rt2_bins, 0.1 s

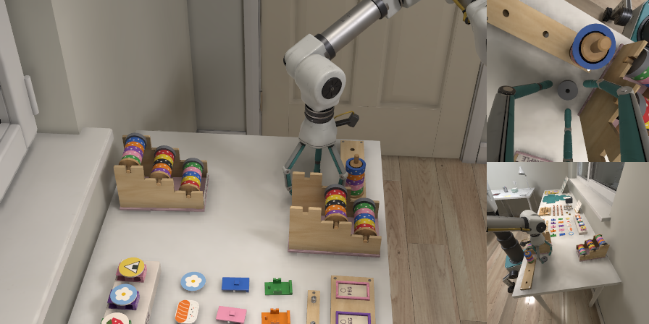R 310 -442 28, 0 0 -100, 32 95 0, 74, tips 0 -43 199, 38 21 199, -37 22 200. Base. Camera 629 727 1115, -10 -76 -64, -99 15 -2

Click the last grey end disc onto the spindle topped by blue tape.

0 128 128 125 128 128 128 149 128 130 128 126 127 128 130 127 128 128 128 128
